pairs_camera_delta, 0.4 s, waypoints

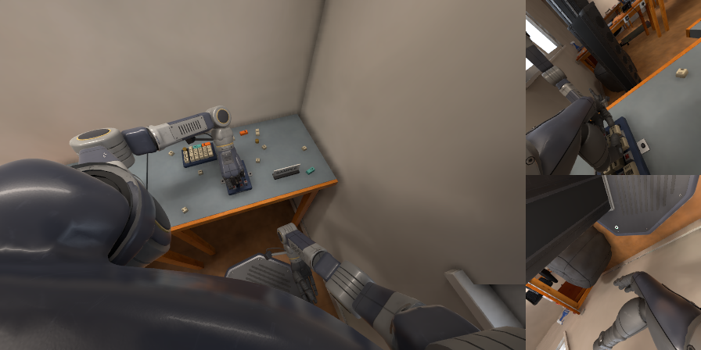R 166 445 644, 34 63 -70, 12 71 70, 96, tips 15 -12 123, 21 106 124, 4 106 125, -13 107 122, -28 104 102. L -121 27 685, 2 57 82, -30 -78 55, 5, tips 18 -32 107, 18 -60 109, 7 -44 66, -10 -41 59, -21 -40 54. Base. Camera 1438, 0 -52 -86

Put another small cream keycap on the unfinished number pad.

R: position x=+0 y=+0 z=+0 | L: position x=+0 y=+0 z=+3 rotation rx=-0.3 ry=-1.9 rz=-3.3 grip=-5 thumb thumb_x=+0 thumb_y=-2 thumb_z=-2 index index_x=+0 index_y=+5 index_z=-2 middle middle_x=+0 middle_y=+0 middle_z=+0 ring ring_x=+0 ring_y=+0 ring_z=+0 little little_x=+0 little_y=+0 little_z=+0 | base forward=+0 left=+0 turn_left=+0.0
